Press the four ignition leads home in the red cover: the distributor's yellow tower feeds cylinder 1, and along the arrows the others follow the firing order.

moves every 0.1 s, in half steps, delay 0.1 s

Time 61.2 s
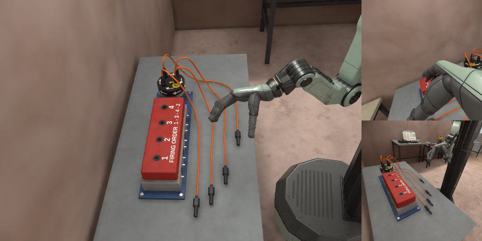C547 R521701434452557433417497556115t519487648i527625649m505626650r484626645e633727491

hold
Rm500498500
Ri497500500m500477498r500488501
Ri495500500m501448482r500451492
Ri493500499m502436455r502430465
Rm502454450r503441438
Rm502481465r503473445
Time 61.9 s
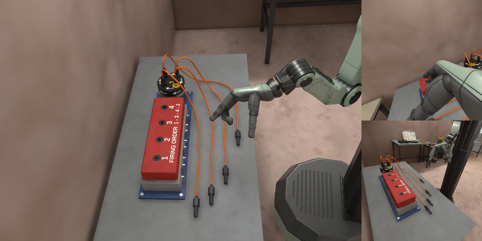C547 R521701434452557433417497556086t519487647i521622649m506562618r484562623e633727491

Rr501495471
Rm500499492r500500491
Ri500501500
R502508508t500503501i500497500m500500496r500500499
R504522520502498500500t500507501i500493500
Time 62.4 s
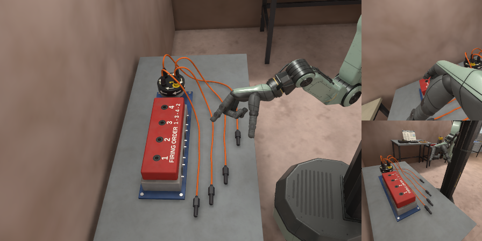C547 R521701434452557433417497556080t520487648i520621650m508552591r487548580e633727491

R509538535505494497500t500510501i500491500
R510550549509492494500t500511500i500491500
R512560561511488494500t500510500i500490500
R514568569515484493500t500510500i500490498
R515572574516482491500t500510500i500489492
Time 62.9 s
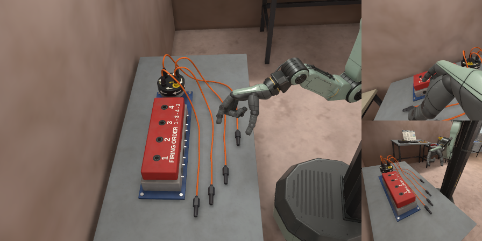C547 R524715446460564434413496549058t520502649i520605650m508553590r486548580e642728497

R518570576518482488500t500510495i501490486
R516570576520482488500t501511488i502491483
R515572574522480487500t501510484i502492489
R515572574522478489500t501507487i501496495
R515572574522480489500t501505491i500496499
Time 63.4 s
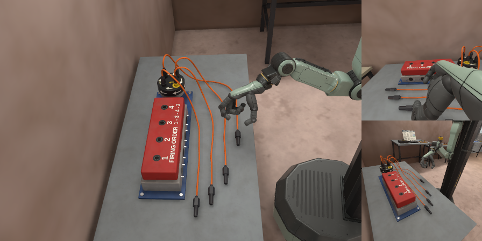C547 R530735467480578441405499531032t521520635i522589631m508553590r487548580e649729499

R515574572522480487500t501505496
R514576569520482488500
R513578565518484490500
R514578558516484491500t500502499
R512576547513488493500
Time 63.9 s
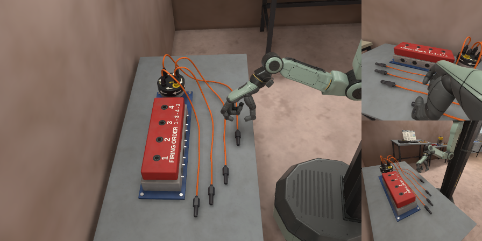C547 R535757487498589454401505514025t522525629i522586631m508553590r486548580e649729499

R507570533511492496500t500500499
R504562520507494496500t500501500
R502550508
R502532502
R502512502
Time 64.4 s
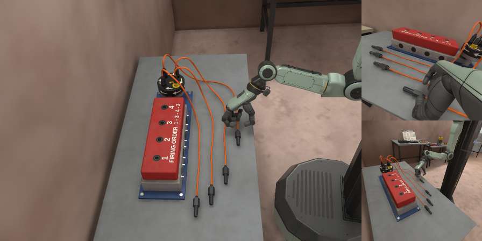C547 R537774494504591459401508508023t522527629i522586631m508553590r486548580e648729499

hold
R500500500
hold
R497510496
R491524496
R491536494
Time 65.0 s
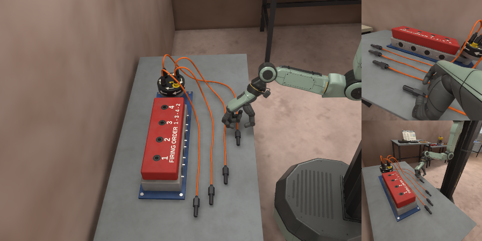C547 R537775494504591460401508508023t522527629i522586631m508553590r487548580e648729499

R493542493
R496540493
R499532494
R502520498
hold
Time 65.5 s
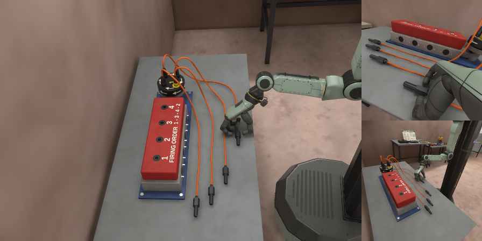C547 R535785492504591460401508508023t522527629i522586631m508553590r486548580e647729499

hold
Rt500502500i500498500
Rt500505500i500496500
hold
R502504500i500496501
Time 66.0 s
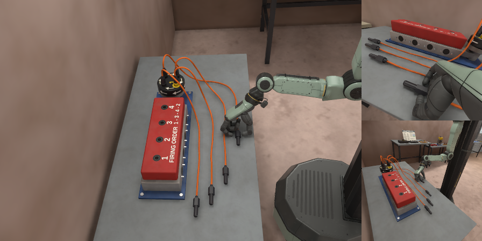C547 R535786492504591460401507508018t522530629i523583630m508553589r486548580e647729499

Ri500496501
Rt500501500i500496501
Rt500502500i500495500
Rt500503500i500495500
Rt500498500i500495500
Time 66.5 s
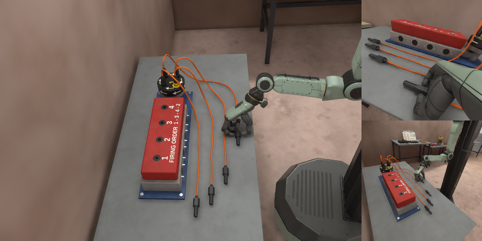C547 R535786492504591460401507508012t522533629i523576630m508553589r486548580e647729499

Rt500498500i500495500
Rt501506498i501495498m500500499r500500499
Rt502518493i503488493m500500497r500500497
Rt503526488i504481488m500500496r500500496
Rt503526487i504480488m500500496
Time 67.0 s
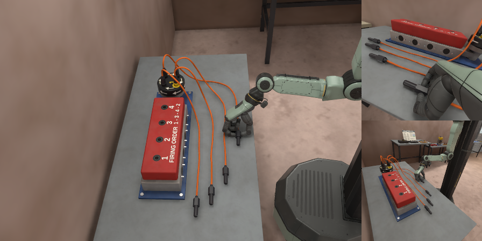C547 R535786492504591460401508508008t523535628i525571628m508553587r487548578e647729499

Rt503525488i503482491m500500496r500500497
Rt502520490i502485494m500500496r500500497
Rm500500496r500500497
Rt503522489i503483492m500500496r500501497
Rt504525487i504480490m500500497r500501497
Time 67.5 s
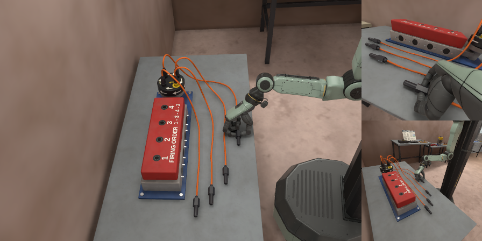C547 R535786492504591460401508508007t522536629i524571629m508553580r487548573e647729499

R498498500t504526486i503479489m500500497r500501497
R498482500m500501497r500501497
R496462501502498502500t506523487i503481489
R492442502507494507500t505520490i503484492m500501497r500501498
R484428503515488511500t504515492i502488495m500501497r500501498
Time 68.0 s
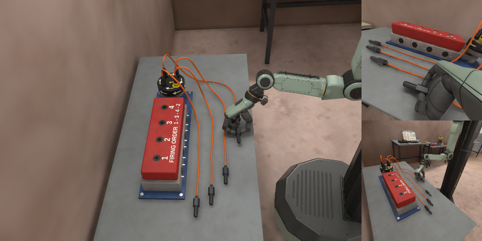C547 R534780492503592461400507507007t521537629i524571629m508554576r486550568e647729499

R476426505519484514500t503516492m500500499r500501498
R471430506522482516500t504519490i503485493r500502499
R467438507524480518500t504521488i504483491m500500501r500501500
R465444507524480520500t504523486i504481489m500500501
R465450507522480520500t504525485i500478487r500500501
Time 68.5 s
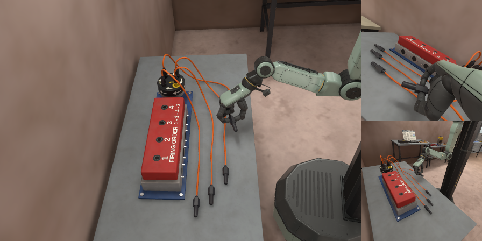C547 R527762495494598480401492491006t521537628i533571629m508554574r486552566e643728500

R463454508522480518500
R463460508524480518500t507526486i503477488
R463462508524480520500
R463464508524480520500
R463466508524480520500
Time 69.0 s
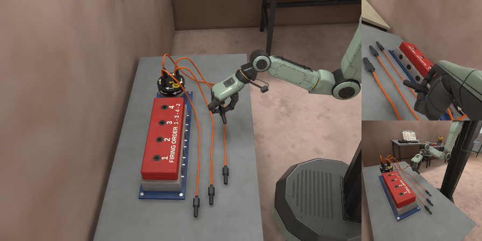C547 R516750498478598500407479469006t523537629i524572630m508554575r486552567e636728500

R461470508522482520500
R461472510522482518500
R461472510524480520500
R461476508524480520500t504525486i504479489
R459476508524480520500t503521489i503482492
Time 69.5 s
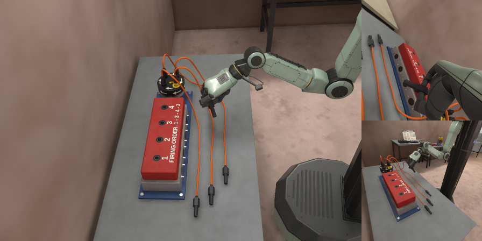C547 R504742501459590516420473447007t523537629i524572630m508554575r486552567e630727501

R459476508524480520500t503517491i503486494m500500499r500500499
R459480510522482520500t503513493i498489495
R457480511522482520500i494489495
R455482511524480518500t504516492i499486493m500500501
R453484512524480518500t502515493i502487494
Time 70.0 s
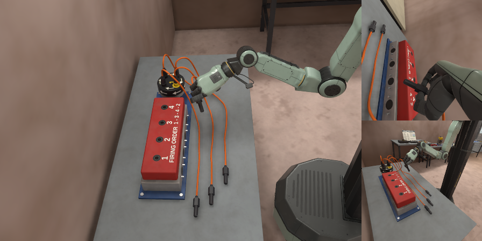C547 R491735504441576526436475427007t524537629i524572631m508554574r486552566e623726502

R451486512524480520500t501514494i502489495
R451486512524480520500r500500501
R449488512524480520500
R446490513524480520500
R440494514524480520500t501515492i502487494
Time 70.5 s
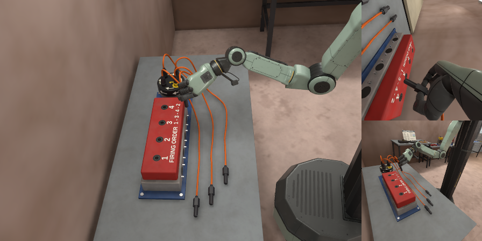C547 R477731508423557529455484412008t525537629i524572631m508554575r486552567e614723505

R438496515522480518500t501515493
R436500517522482516500t501518491i503485492
R440504516520484516500t501520490i503483491
R449506512515488513500t502523488i504480489
R461506510510492508500t502525487i505478488
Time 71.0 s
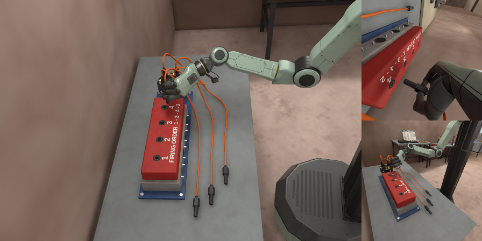C547 R459730512411539525472497404007t524537629i524572630m508554575r486552567e601717509

R481502506505496503500t502527485i505476486
R496500501
R502500498502500500500
hold
hold
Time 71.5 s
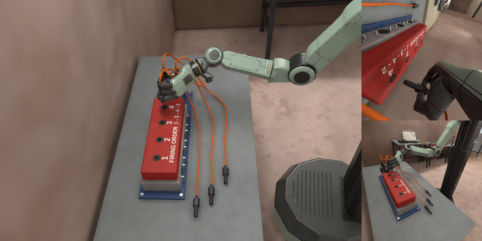C547 R455731513410536524475500403007t524537629i524572630m508554575r486552567e596714510

hold
R500510502501500496500t503525486i505478487
R501520504505500493500t502521489i503481490
R499524504505500493500t502517491i503485493
R498522502505500493500t501515493i501487494
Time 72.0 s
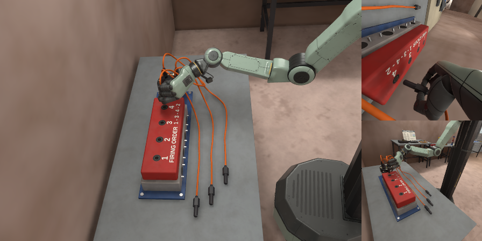C547 R455734513411538524475503403007t523537629i527572630m508554575r486552567e596714510

Rt502513494i499488495
R500502500t502512494i501490495
Rt501512495i502491496
Rt500511495
R500500500
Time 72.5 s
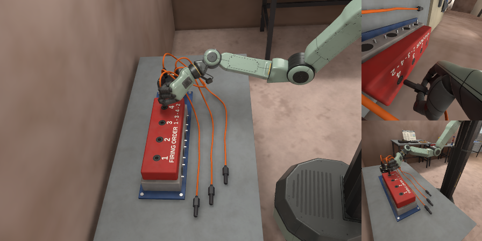C547 R455736513412540525475505403008t524537629i524572631m508554575r486552567e595713510

R500506500502500500500t501510496i501492497
R500512500
R500516500
R500518502
R502520502t500510496
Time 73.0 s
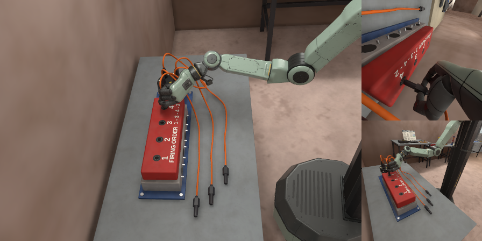C547 R455739513412540525475505403008t524536629i524572631m508554575r486552567e595714510

R502520500
R500512500
hold
R500500500
hold
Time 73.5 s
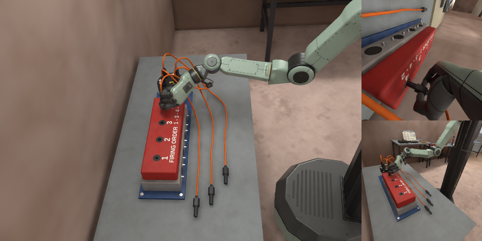C547 R455742514412540525475505403008t524536629i524572631m508554575r486552567e595714510

Rt501512494i502490495m500500501r500499501
R500502500t501520489i503482490m500499502r500499502
R500506500t502527484i505476485r500499501
R500514500
R500524502t503527486m500500499r500500499
R503530504t503526486r500501499
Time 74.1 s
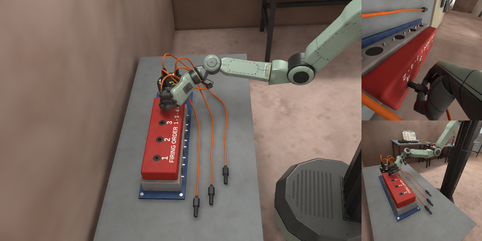C547 R455744513412540525475505403006t523538628i524572630m508553577r486551569e595714510

R505536505502500500500m500501499
R503538505
R505546505
R505554505
R505552505
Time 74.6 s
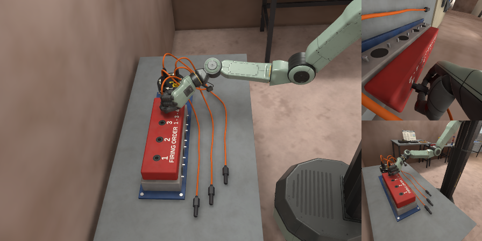C547 R455748514411538525474505403006t522538628i524572630m508554576r486552568e595713511

R507536505
R507534505
hold
hold
R507522505t502513494i503486494
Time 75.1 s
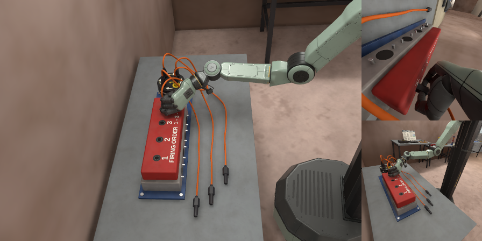C547 R455750514411539525474504403006t521538628i524573630m508554576r486552568e594713511

R507512505t501500500i500499500
R507506505t500499500i500499500
R505500505i500499500
R503494504t500499500i500498499
R505494503t500498500i500499499
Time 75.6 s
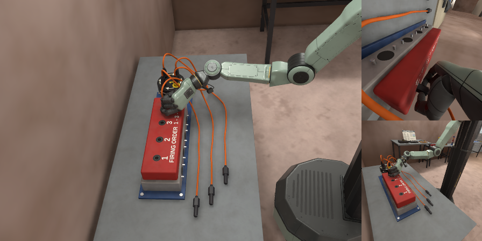C547 R456750514412540525474505403009t521537628i523576632m508554576r486552568e595714511

R516488499t500495500i500502498m500500501r500500501
R533480493t500492501i499507498m500499506r500498505
R550470484495502497500t501494501i500508498m500500507r500497508
R556462474491506494500t501497500i500505500m500500507r500497508
R556462462486512491500m500500507r500499506
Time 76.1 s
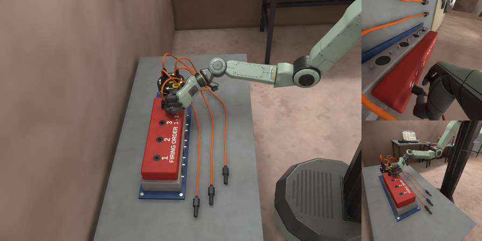C547 R462746512412541526474505404019t521530629i523583630m508553581r486550572e602718509

R551466451481518486500m500499506r500500504
R543470442478520484500m500499504
R537478439478520482500m500499502
R528484437476522482500
R522490436476522482500
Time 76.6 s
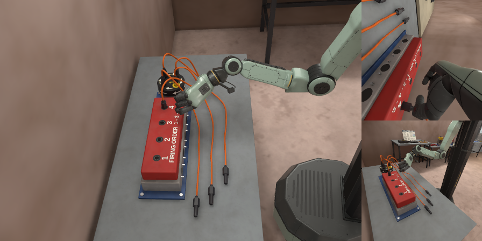C547 R476738499423557530459493409020t522529628i523584630m508553589r486549579e613723502

R516496438476520482500
R512498440476520482500
R511500443476522482500
R511502443478522482500i499499500
R509506445478520482500
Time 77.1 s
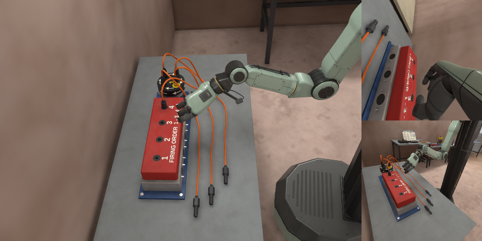C547 R481737482441575530439482423020t522529628i523584630m508552589r486549579e613723497

R507508445476520482500
R505508446476520482500
R505508446476520482500
R506510448476520482500
R504512448476522482500
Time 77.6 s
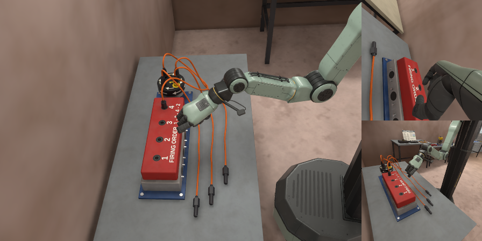C547 R484740467460589521422479441019t522529628i523583630m508552589r486549579e608721491

R504514448476522482500
R504516448476520482500
R503516446476520482500
R504518448476520482500
R503520446478520482500
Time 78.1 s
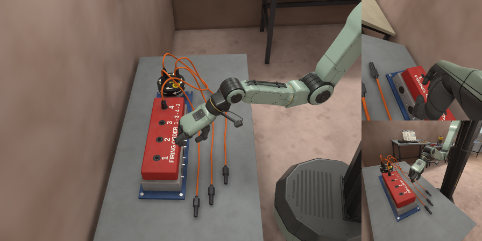C547 R486745451478597506409482463019t522529628i523583630m508552589r486549579e603718486

R503524446478520482500
R501526445476520482500
R501530447476522482500
R501534445476522482500
R502538442476520482500
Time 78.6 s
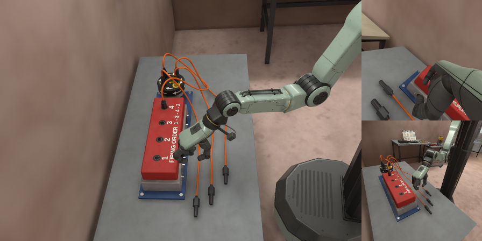C547 R487752435495599487401493486019t522529628i523583630m508552589r486549579e598714481

R501546443476520484500
R501554443478520484500
R501560453481518486500
R501558463483514489500
R501552475491508494500
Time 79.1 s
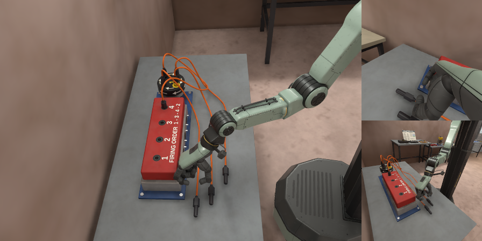C547 R487765419506594466400508505019t522529628i523583630m508552589r486549579e593710476

R500542488496504499500
R501526496
hold
R500500500
hold
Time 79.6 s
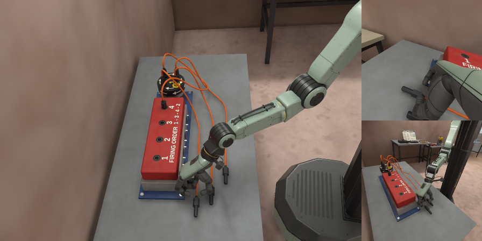C547 R487774415507592462401511508019t522529628i523583630m508552589r486549579e591708474

hold
R500512498
R498530498
R499540496
R499544496
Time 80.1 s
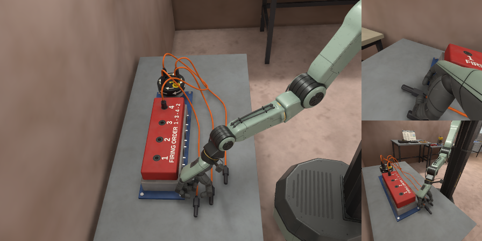C547 R487779415507592462401511508019t522529628i523583630m508552589r486549579e591708473

R499540496
R499530496
R502520500
Ri500501501
hold
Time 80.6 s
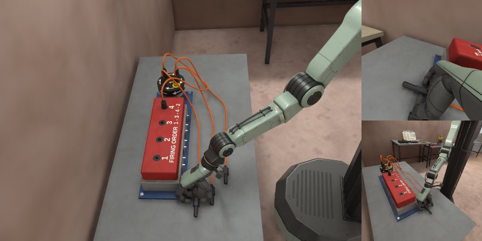C547 R487785414506592462401510508019t523529628i523583630m508552589r486549579e587705472

Rm500501501
Ri499501500
Rt499500501
hold
hold
